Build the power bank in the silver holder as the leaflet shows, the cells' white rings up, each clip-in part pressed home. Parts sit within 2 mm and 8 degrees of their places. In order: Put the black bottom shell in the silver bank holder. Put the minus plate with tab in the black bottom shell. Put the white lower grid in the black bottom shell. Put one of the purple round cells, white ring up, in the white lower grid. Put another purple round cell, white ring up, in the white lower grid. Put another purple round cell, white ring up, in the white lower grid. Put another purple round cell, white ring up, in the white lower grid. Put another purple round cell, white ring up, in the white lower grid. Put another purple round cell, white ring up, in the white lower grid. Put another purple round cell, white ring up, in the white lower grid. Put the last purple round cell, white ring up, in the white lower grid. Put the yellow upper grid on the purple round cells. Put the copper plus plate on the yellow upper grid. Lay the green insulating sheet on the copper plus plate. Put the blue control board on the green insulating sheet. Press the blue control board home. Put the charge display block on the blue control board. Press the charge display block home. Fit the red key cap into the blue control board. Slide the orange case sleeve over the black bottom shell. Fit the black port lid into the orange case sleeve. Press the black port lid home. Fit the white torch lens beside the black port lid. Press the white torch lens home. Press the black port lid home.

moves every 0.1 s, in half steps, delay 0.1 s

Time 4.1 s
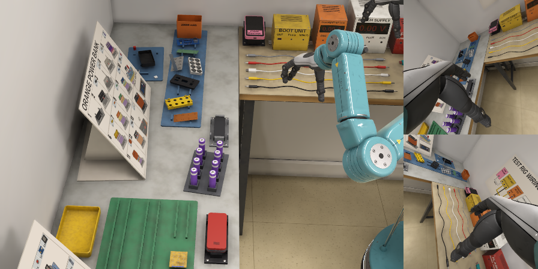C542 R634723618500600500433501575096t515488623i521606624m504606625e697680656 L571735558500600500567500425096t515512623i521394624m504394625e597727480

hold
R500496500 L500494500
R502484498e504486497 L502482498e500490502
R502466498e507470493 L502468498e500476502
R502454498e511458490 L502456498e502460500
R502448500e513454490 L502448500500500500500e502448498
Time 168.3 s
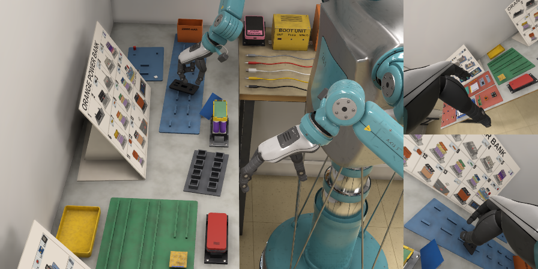C542 R491766607501600500402501517013t515527624i516565625m507544565e538693668 L538705443500600500599500517096t515512623i521394624m504394625e620693424

R423522581500512500500m500500503
R423524579500512500500i499501500m500500502
R423528579500512502500
R421528577500512502500m500500502
R420530575500512502500m500500502
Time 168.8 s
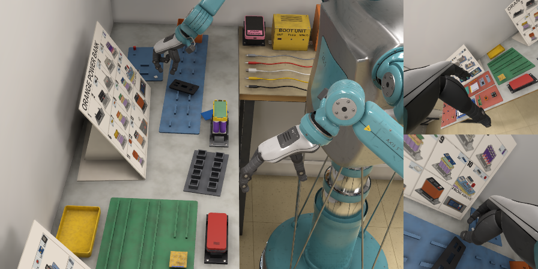C542 R471772628501600500404501529012t515527624i515566625m507543570e541694670 L538705443500600500599500517096t515512623i521394624m504394625e620693424

R420532573500512502500m500500502e473514468
R424534568500512500500m499500502
R426528560500510502500
R442522543500508502500m500501502
R460514526
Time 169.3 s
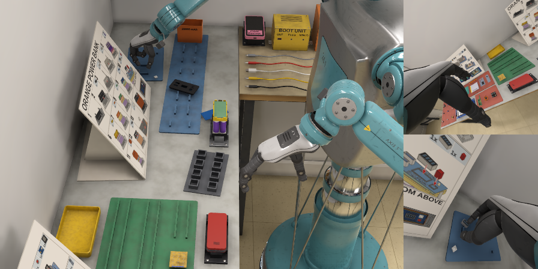C542 R450780647501600500408501539012t515527624i515567625m506542573e534699661 L538705443500600500599500517096t515512623i521394624m504394625e620693424

R479508509m500501501
hold
hold
R500500500500502500500
hold
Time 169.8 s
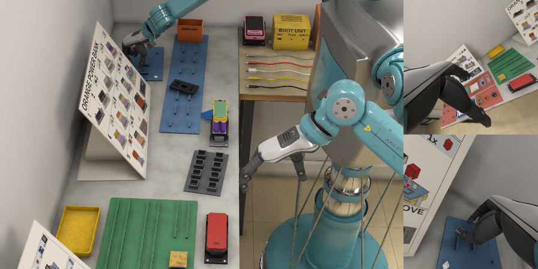C542 R445782651500600500408500540013t515527624i515567625m506543574e531702656 L538705443500600500599500517096t515512623i521394624m504394625e620693424

hold
R518498487496504503500t500496500i500503500
R539494476491510505500t500490500i500509500
R563488464485516508500t500490500i500509500
R581484451481522511500
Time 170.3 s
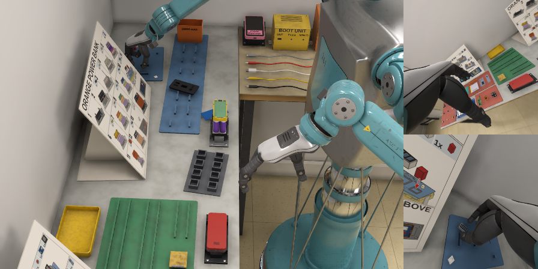C542 R448782648498600497410500544018t515524624i515570625m506543574e534701660 L538705443500600500599500517096t515512623i521394624m504394625e620693424

R593484445477524512500e547488555
R596488443478524514500e544494546
R598494440478526516500e538504535
R600498440478526516500
R598500440478526516500
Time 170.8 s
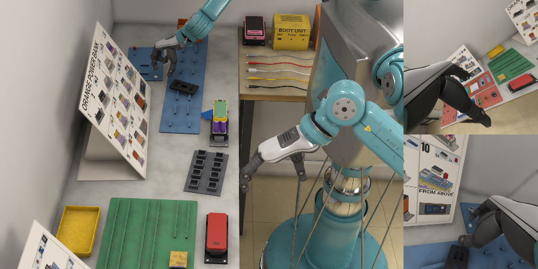C542 R474778632481596479423499564028t515517624i515576625m506543574e547699675 L538705443500600500599500517096t515512623i521394624m504394625e620693424

R598504438480524517500
R598510438483524519500
R600512438483526519500
R600514438483526519500
R597516436485524521500e504592461
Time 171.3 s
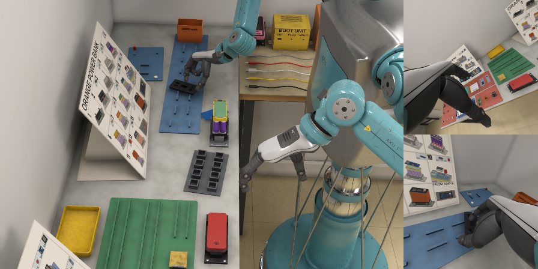C542 R499778615459586470440499580028t515517624i515576625m506543574e548711672 L538705443500600500599500517096t515512623i521394624m504394625e620693424

R594518439487524520500e523614454
R587518446489522518500e537614450
R563518462492516513500e538586460
R537518478495510509500e532556473
R517514489e518528487
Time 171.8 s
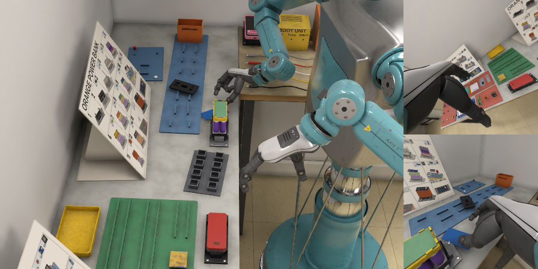C542 R519782603441575471456500590028t515517624i515576625m506543574e556734662 L538705443500600500599500517096t515512623i521394624m504394625e620693424

hold
hold
hold
R500520502e514510500
R498536502e524520498
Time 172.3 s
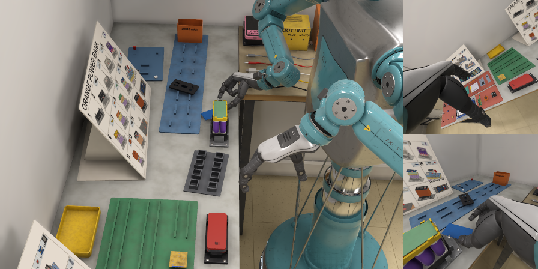C542 R520783602440574471457500590028t515517624i515576625m506543574e558736662 L538705443500600500599500517096t515512623i521394624m504394625e620693424

R500538500e524520496
R500528500t500503500i500498500e520514497
R500518502t500506500i500496500e516510500
R500508500i500496500e512508500
Rt500505500i500496500
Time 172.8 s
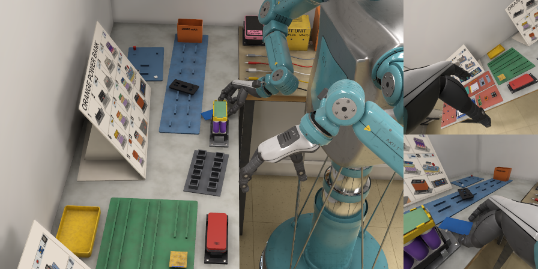C542 R520791602440574471457500590023t515521624i515574625m506543574e563740661 L538705443500600500599500517096t515512623i521394624m504394625e620693424

Rt500504500i500496500
R500500500t500501500i500498500
Rt501505499i501494499m500500498
Rt500507499i501493499m500500497
Rt501508499i501492499m500500497
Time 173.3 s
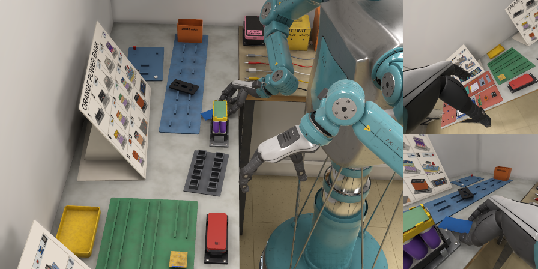C542 R520791602440574471457500590020t515523624i515572625m506543572e563740661 L538705443500600500599500517096t515512623i521394624m504394625e620693424

Rm500500497
R500498500i501492499m500500497
R500486500t500508498m500500497e509502503
R500474500m500500497e517504505
R502460502e517502505
R500452502m500500497e516500510
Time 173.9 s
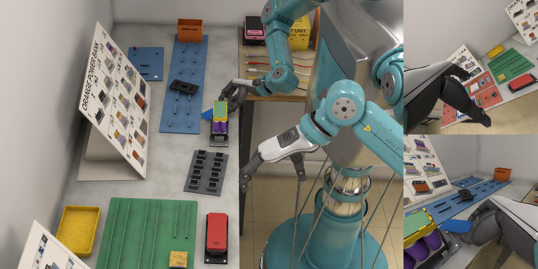C542 R520787602440574471457500590019t515524624i515572626m506544567e565741663 L538705443500600500599500517096t515512623i521394624m504394625e620693424

R497456509505494491500e513490518
R497466517509486482500m500500497e510480527
R495476521513478478500e505472534
R495484523515476477500
R494486525516476475500t501507499m500501499
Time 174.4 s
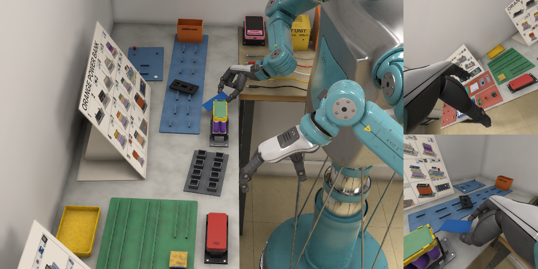C542 R520778605454584471446500584019t515524624i516572626m506544564e567735670 L538705443500600500599500517096t515512623i521394624m504394625e620693424

R494486525518476475500
R496486525521474477500
R495486523521474477500
R495486523523476478500e480460515
R495488523523476478500e479462511
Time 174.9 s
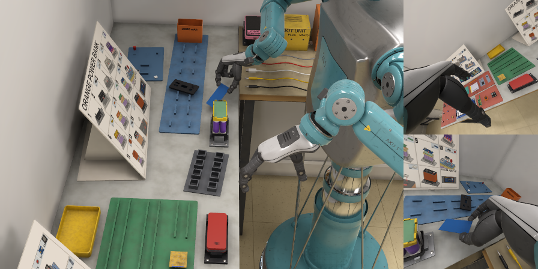C542 R520775612477595478430500572020t515523624i516572626m506545563e564726675 L538705443500600500599500517096t515512623i521394624m504394625e620693424

R495488523523476480500e483468509
R495488523523476480500
R495490523526476482500
R496490525528476484500
R496492529528476486500
